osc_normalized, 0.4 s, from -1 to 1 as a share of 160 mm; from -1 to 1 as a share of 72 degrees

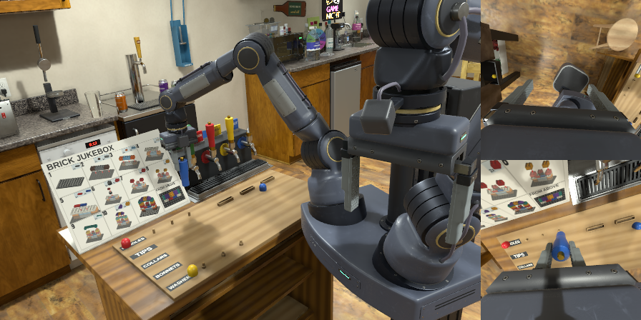R 419 -499 193, 0 0 -100, -98 -17 0, 32. L 331 370 428, 0 0 -100, 42 -91 0, 110. Base. Camera 631 677 674, -31 -87 -38, -93 36 -8

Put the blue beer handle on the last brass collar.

[-0.616, -0.307, 0.147, -0.001, 0.002, 0.413, 0.61, 0.000, 0.000, 0.000, 0.000, 0.000, 0.000, -1.00, 0.000, 0.000, 0.000]
